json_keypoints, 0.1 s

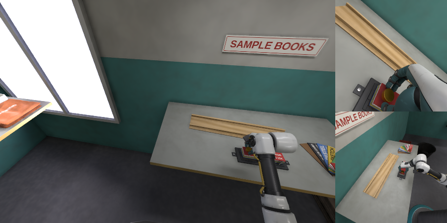R 534 -354 70, 0 -1 -100, 100 -9 0, 30, tips 15 25 124, 24 69 125, 6 70 126, -10 40 64, -22 39 56. Base. Camera 80 7 662, 76 11 -64, 14 -99 0
{"arm": {"points": [534.4, -352.6, 189.5, 509.4, -351.9, 69.5, 558.9, -356.4, 69.5], "thumb": [15.4, 24.8, 124.2], "index": [23.7, 69.2, 125.3], "middle": [6.2, 69.8, 125.7], "ring": [-9.7, 40.2, 64.4], "little": [-21.7, 39.5, 56.4]}, "base": [0.0, 0.0, 0.000]}

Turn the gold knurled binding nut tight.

{"arm": {"points": [534.8, -354.9, 188.7, 511.8, -365.0, 68.8, 557.8, -345.6, 68.7], "thumb": [15.5, 24.9, 124.3], "index": [23.8, 69.3, 125.2], "middle": [6.1, 69.9, 125.7], "ring": [-9.7, 40.5, 65.9], "little": [-21.9, 39.9, 57.8]}, "base": [0.0, 0.1, 0.000]}
